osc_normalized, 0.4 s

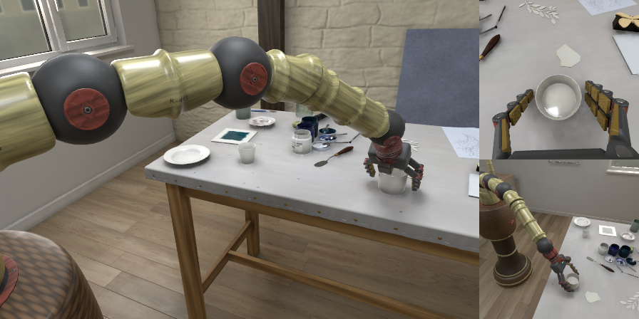R 910 -474 34, 63 -10 -77, -15 -99 1, 106. Camera -60 -502 537, 79 43 -43, 45 -89 -6

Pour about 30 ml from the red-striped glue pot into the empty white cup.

[0.006, 0.000, -0.005, 0.000, 0.000, 0.000, -0.61]
